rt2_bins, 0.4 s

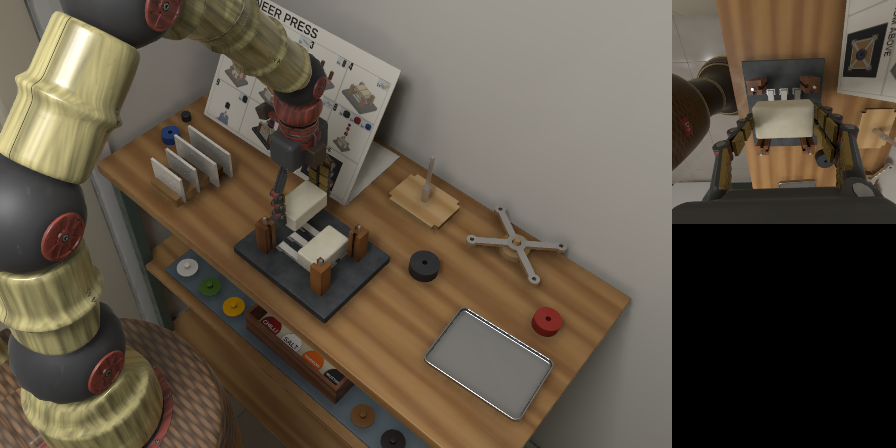R 512 98 146, 0 -1 -100, 100 3 0, 88. Base. Camera -50 -472 1081, 47 41 -78, 68 -73 3

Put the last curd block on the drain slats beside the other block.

0 128 129 126 128 128 128 95 128 128 128
